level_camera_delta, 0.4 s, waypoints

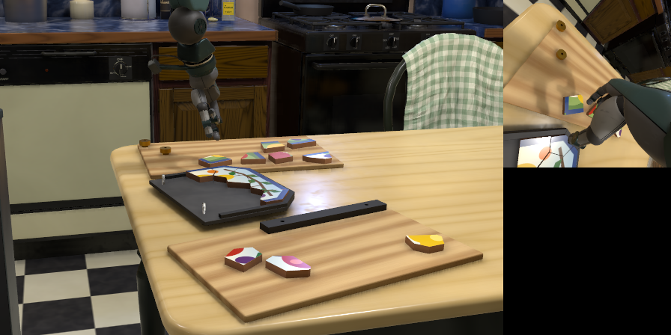R -76 365 1432, 23 91 -34, 13 32 94, 46, tips 15 5 124, 15 89 125, 7 43 74. Base. Camera 1198, 1 29 96, 100 -2 0

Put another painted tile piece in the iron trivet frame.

R503518519536555506501t500500500i500500500m500500500 B500500500
